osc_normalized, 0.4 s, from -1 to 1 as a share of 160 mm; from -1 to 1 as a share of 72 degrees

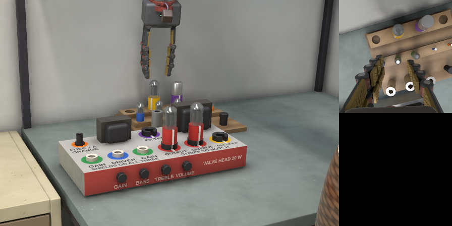R 853 65 161, 14 -3 -99, -24 -97 -1, 46. Base. Camera -405 690 505, 84 -44 -32, -46 -89 3

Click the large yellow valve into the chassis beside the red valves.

[0.377, -0.133, -0.090, -0.003, 0.008, 0.030, 0.30, 0.000, 0.000, 0.000]
